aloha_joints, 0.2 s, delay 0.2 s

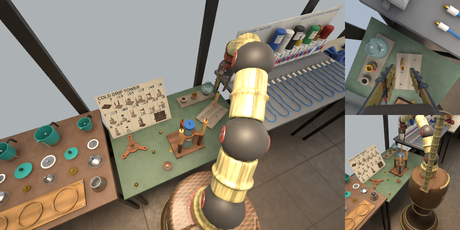R joints 36 37 22 64 0 58 23, 615 -426 208, 0 0 -100, -86 -52 0, 40. Torso joints 241. Base. Head -23 55. Camera 46 157 962, 53 -22 -82, -39 -92 0
[0.632, 0.638, 0.376, 1.118, 0.005, 1.006, 0.394, 0.30, 0.241, 0.000, 0.000, 0.000, -0.398, 0.957]

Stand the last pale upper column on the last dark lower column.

[0.627, 0.671, 0.405, 1.122, -0.005, 0.940, 0.405, 0.30, 0.241, 0.000, 0.000, 0.000, -0.399, 0.957]
